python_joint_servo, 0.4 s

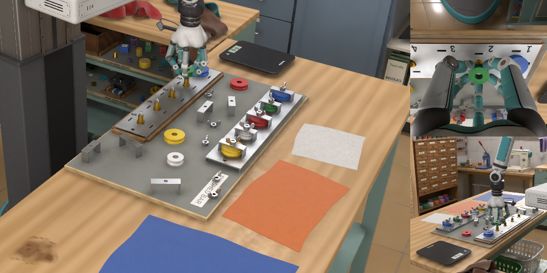R joints -21 28 136 0 17 -23, 387 129 79, 0 0 -100, 72 70 0, 36, tips 0 -26 146, 25 -8 146, 16 21 146, -15 21 146, -24 -8 146. Torso joints 806. Camera 1429 -1388 997, -45 72 -53, 82 57 7
arm.servo_j([-0.374, 0.480, 2.372, -0.002, 0.290, -0.394])
arm.gripper.move(0.036)
arm.move_thumb(0.000, -0.026, 0.146)
arm.move_index(0.025, -0.008, 0.146)
arm.move_middle(0.016, 0.021, 0.146)
arm.move_ring(-0.015, 0.021, 0.146)
arm.move_little(-0.024, -0.008, 0.146)
torso.move(0.806)

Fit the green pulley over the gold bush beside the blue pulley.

arm.servo_j([-0.376, 0.487, 2.369, -0.002, 0.286, -0.392])
arm.gripper.move(0.021)
arm.move_thumb(0.000, -0.015, 0.141)
arm.move_index(0.011, -0.003, 0.139)
arm.move_middle(0.006, 0.010, 0.139)
arm.move_ring(-0.006, 0.008, 0.138)
arm.move_little(-0.012, -0.003, 0.140)
